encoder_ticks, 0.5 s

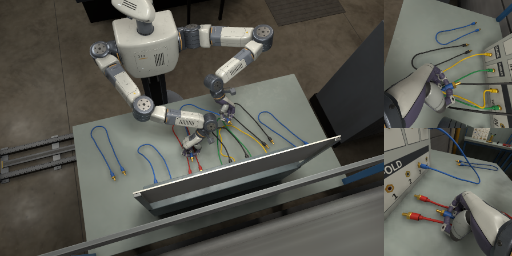R joints 83 -19 -102 52 -121 111 -6, 590 79 -2, 46 -5 -89, -10 -99 0, 3, tips 18 33 105, 18 59 107, 7 44 70, -10 41 62, -22 40 56. L joints 118 64 -119 134 -117 86 19, 497 286 115, 74 -24 -63, 20 -82 54, 3, tips 19 -33 107, 18 -56 109, 7 -45 63, -10 -42 56, -22 -41 51. Torso joints 653. Base. Camera 982 -61 1350, -37 13 -92, 27 96 2
2989,1834,888,2644,669,3310,1982,3,18,33,105,18,59,107,7,44,70,-10,41,62,-22,40,56,3391,2771,698,3572,718,3028,2263,3,19,-33,107,18,-56,109,7,-45,63,-10,-42,56,-22,-41,51,653,0,0,2048

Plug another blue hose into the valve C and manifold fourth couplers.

2986,1834,886,2640,669,3306,1980,0,20,54,93,23,39,94,7,44,66,-10,41,58,-21,41,53,3391,2770,698,3569,719,3027,2261,0,21,-56,92,25,-32,91,7,-45,63,-10,-42,56,-21,-41,51,652,0,0,2048
